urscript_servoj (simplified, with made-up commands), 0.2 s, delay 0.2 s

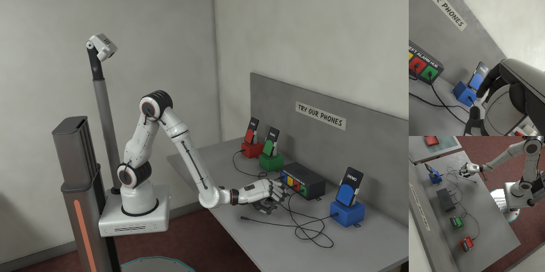R joints 32 22 133 -18 -73 32, 659 -174 883, 72 -2 -69, 69 8 72, 11, tips 25 44 154, 25 90 157, 9 61 105, -14 57 94, -30 55 85. Torso joints 419. Base. Camera 348 -1333 1697, 2 92 -38, 100 -5 -7
servoj([0.5542, 0.3754, 2.3189, -0.3094, -1.2800, 0.5597])
rq_move(235)
set_thumb([0.025, 0.044, 0.154])
set_index([0.025, 0.090, 0.157])
set_middle([0.009, 0.061, 0.105])
set_ring([-0.014, 0.057, 0.094])
set_little([-0.030, 0.055, 0.085])
set_torso([0.419])
set_base([0.000, 0.000, 0.0000])

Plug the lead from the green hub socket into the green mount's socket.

servoj([0.7083, 0.4020, 2.1948, -0.8774, -1.3120, 0.9129])
set_index([0.024, 0.090, 0.157])
set_middle([0.009, 0.062, 0.105])
set_little([-0.030, 0.056, 0.084])
